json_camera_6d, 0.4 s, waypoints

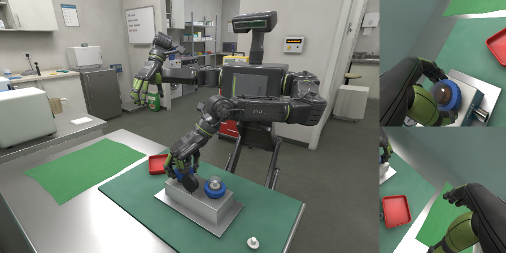R -144 -107 788, 2 92 39, -52 35 -78, 96, tips 15 -12 123, 21 106 124, 4 106 125, -13 107 122, -28 104 102. L -18 137 632, 2 92 39, 96 -13 25, 51, tips 16 -14 124, 24 -79 125, 6 -80 125, -10 -40 60, -21 -39 54. Camera 1289, -2 -92 -39
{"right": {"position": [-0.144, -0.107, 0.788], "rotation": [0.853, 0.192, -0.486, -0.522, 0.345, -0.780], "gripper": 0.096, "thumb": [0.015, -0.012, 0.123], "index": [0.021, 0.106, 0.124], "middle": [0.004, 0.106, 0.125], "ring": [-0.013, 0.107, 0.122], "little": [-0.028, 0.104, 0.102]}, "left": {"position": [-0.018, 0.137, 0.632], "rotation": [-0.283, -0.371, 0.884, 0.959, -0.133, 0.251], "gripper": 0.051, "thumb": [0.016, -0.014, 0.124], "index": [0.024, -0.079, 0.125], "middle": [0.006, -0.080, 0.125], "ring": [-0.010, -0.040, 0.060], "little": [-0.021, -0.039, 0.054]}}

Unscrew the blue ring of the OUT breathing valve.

{"right": {"position": [-0.144, -0.106, 0.788], "rotation": [0.853, 0.193, -0.485, -0.522, 0.345, -0.780], "gripper": 0.096, "thumb": [0.015, -0.012, 0.123], "index": [0.021, 0.106, 0.124], "middle": [0.004, 0.106, 0.125], "ring": [-0.013, 0.107, 0.122], "little": [-0.028, 0.104, 0.102]}, "left": {"position": [-0.018, 0.135, 0.631], "rotation": [-0.832, -0.205, 0.515, 0.554, -0.338, 0.761], "gripper": 0.037, "thumb": [0.016, -0.018, 0.125], "index": [0.023, -0.078, 0.125], "middle": [0.006, -0.079, 0.125], "ring": [-0.010, -0.042, 0.060], "little": [-0.021, -0.040, 0.055]}}
